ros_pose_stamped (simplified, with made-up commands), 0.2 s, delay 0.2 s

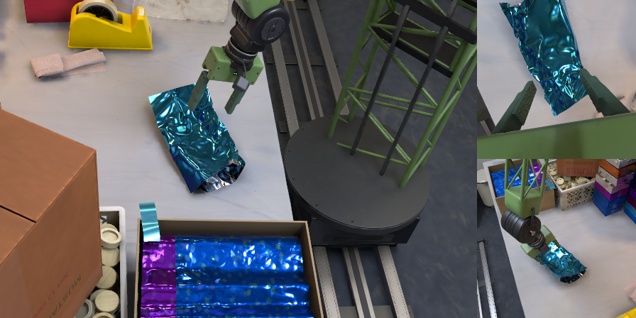R 648 -137 851, 29 -15 -95, 84 -44 32, 82. Base. Camera 1455 486 1821, -56 -37 -74, -65 75 13
pose: {position: {x: 0.6479, y: -0.1373, z: 0.8505}, orientation: {x: 0.845, y: 0.509, z: 0.085, w: 0.141}}
gripper: {position: 0.0818}
base: {forward: 0.0000, left: 0.0000, turn_left: 0.000}

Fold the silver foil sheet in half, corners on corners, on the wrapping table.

pose: {position: {x: 0.6717, y: -0.1390, z: 0.8344}, orientation: {x: 0.844, y: 0.535, z: 0.026, w: 0.037}}
gripper: {position: 0.0920}
base: {forward: -0.0001, left: 0.0000, turn_left: 0.000}
